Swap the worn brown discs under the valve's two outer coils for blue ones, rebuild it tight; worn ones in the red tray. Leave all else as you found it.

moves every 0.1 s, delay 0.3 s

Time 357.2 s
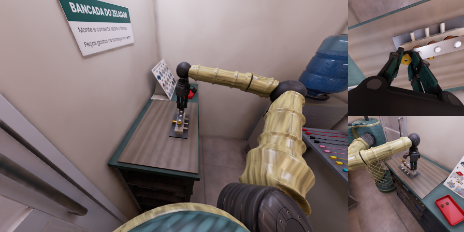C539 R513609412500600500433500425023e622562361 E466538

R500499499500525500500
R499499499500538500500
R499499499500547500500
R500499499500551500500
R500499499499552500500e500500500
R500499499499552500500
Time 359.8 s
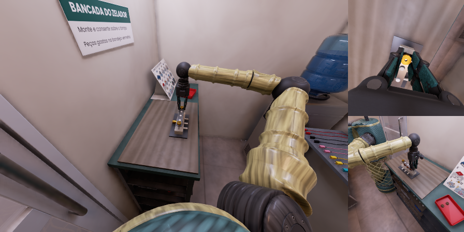C539 R513609412501600500597500477022e622557360 E466538

R499499499500553500500
R499499499499552500500e500500500
R499499499499545500500
R500499499500534500500
R500499499500521500500
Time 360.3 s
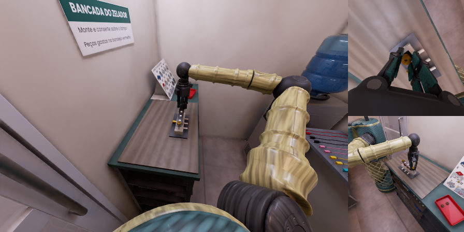C539 R513609412500600500535500406022e622556360 E466538

R499499499500509500515
hold
hold
hold
hold
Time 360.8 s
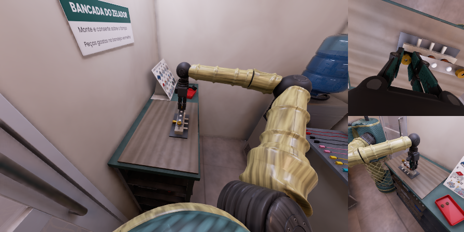C539 R513609412500600500482500402026e622555360 E466538

hold
R500500499500488500500
R500500499500475500500
R500499500500462500500e500504501
R499499500500453500500
R500500499500449500500
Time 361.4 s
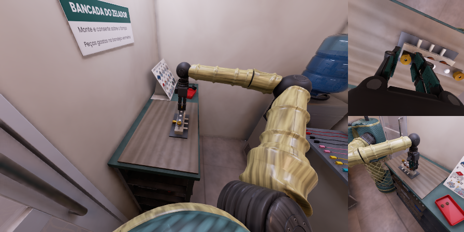C539 R513609412500600500494500400037e622555360 E466538

R500500499501447500500
R500499499501448500500e500504501
R499499500500448500500
R499500500500448500500
R499500499501447500500
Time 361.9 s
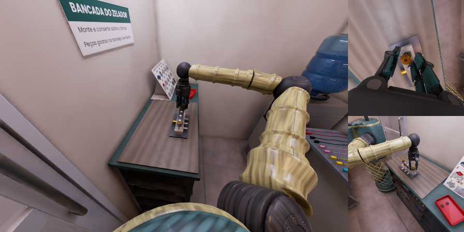C539 R513609412500600500574500433037e622557360 E466538

R500499499501447500500e499504501
R500499499500447499500
R499500500500447499500
R499500500501448500500
R500499499501447500500e501504500
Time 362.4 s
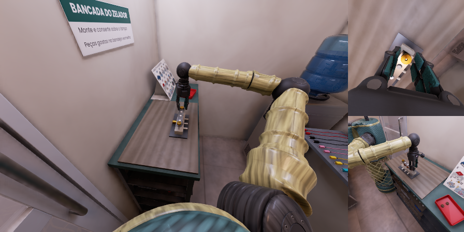C538 R513609412500600500597500524037e622558361 E466538

R500499499500447500500
R499500500500447500500
R499499500500448500500
R499499499500448500500e500503501
R499499499501447500500
